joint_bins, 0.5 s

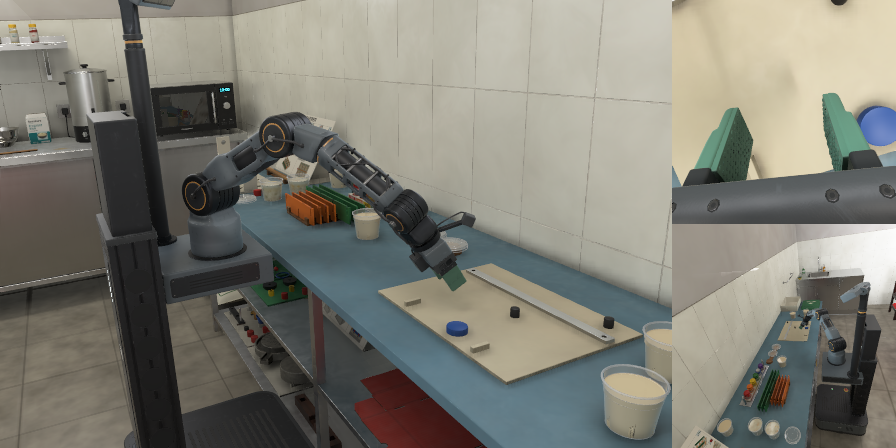R joints 61 52 69 37 42 107, 439 -525 891, 52 -12 -84, -22 -98 0, 59. Torso joints 467. Base. Camera -293 -1484 1390, 41 86 -30, 89 -44 -4

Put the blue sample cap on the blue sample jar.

145 177 46 100 151 172 161 128 128 128 128
